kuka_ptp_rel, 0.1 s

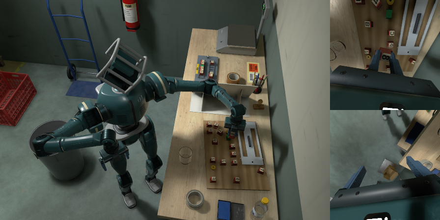R joints 131 53 -103 116 -59 97 -118, 360 -210 346, 0 0 -100, 0 100 0, 110. L joints 65 65 -47 84 77 -107 -33, 471 458 203, 1 0 -100, 71 70 0, 25. Torso joints 499. Base. Camera 1099 -353 1560, -56 33 -76, 53 85 -3

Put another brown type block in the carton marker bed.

L: PTP_REL {A1 -0.60, A2 3.74, A3 1.29, A4 2.49, A5 2.18, A6 -0.47, A7 -1.97}
L: GRIP(0.0)
